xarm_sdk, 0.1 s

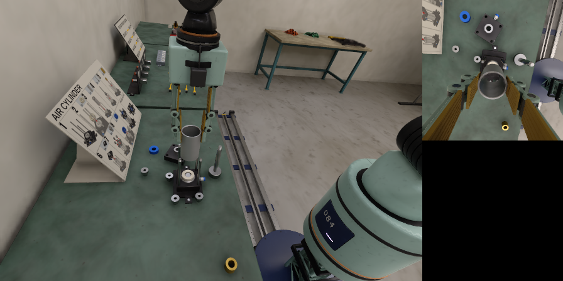R 608 -191 1076, 0 1 -100, -100 0 0, 55. Camera 660 254 1433, -19 -74 -64, -98 14 12
arm.set_servo_cartesian([608.3, -191.5, 1076.0, 179.9, 0.5, -90.2])
arm.set_gripper_position(265)

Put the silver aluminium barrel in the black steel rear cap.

arm.set_servo_cartesian([608.2, -191.5, 1031.0, 180.3, 0.2, -89.7])
arm.set_gripper_position(223)
